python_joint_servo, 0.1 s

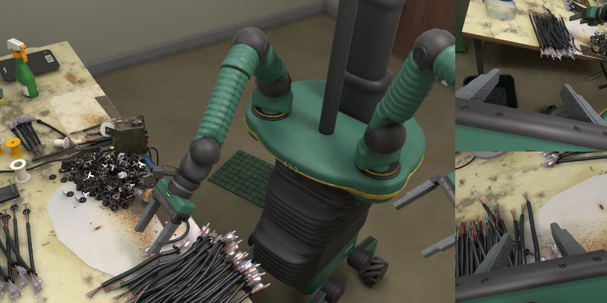R joints -18 36 1 87 133 -29 69, 691 -73 102, 64 -15 -76, -23 -97 0, 70. L joints 63 8 -7 107 46 88 74, 346 419 240, 57 -49 -66, -50 -85 20, 110. Torso joints 469. Base. Camera 1137 602 1061, -56 -51 -65, -68 73 1
right.servo_j([-0.323, 0.628, 0.017, 1.515, 2.321, -0.509, 1.198])
right.gripper.move(0.070)
left.servo_j([1.092, 0.135, -0.116, 1.866, 0.799, 1.528, 1.288])
left.gripper.move(0.110)
torso.move(0.469)
base.move(0.000, 0.000, 0.000)

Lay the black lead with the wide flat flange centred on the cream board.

right.servo_j([-0.323, 0.630, 0.017, 1.514, 2.321, -0.511, 1.198])
right.gripper.move(0.030)
